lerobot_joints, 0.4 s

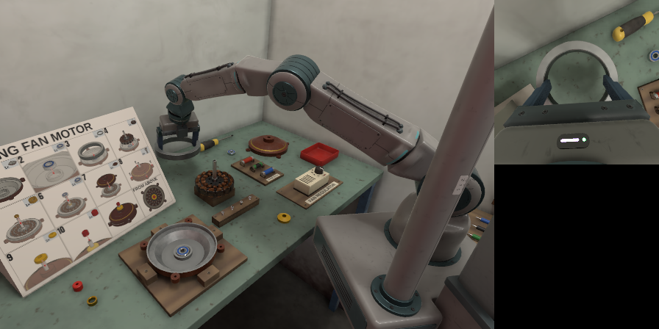R joints -60 61 -18 52 4 52 34, 547 573 102, 33 11 -94, 30 -95 0, 102. Torso joints 515. Camera -416 515 590, 85 -16 -51, -16 -99 5
{"j1.pos": -60.3, "j2.pos": 60.6, "j3.pos": -17.5, "j4.pos": 51.7, "j5.pos": 4.4, "j6.pos": 52.1, "j7.pos": 34.2, "grip.pos": 93, "t1.pos": 514.5}

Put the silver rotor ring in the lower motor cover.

{"j1.pos": -69.0, "j2.pos": 45.5, "j3.pos": -19.8, "j4.pos": 72.4, "j5.pos": 1.8, "j6.pos": 47.8, "j7.pos": 38.5, "grip.pos": 100, "t1.pos": 514.7}
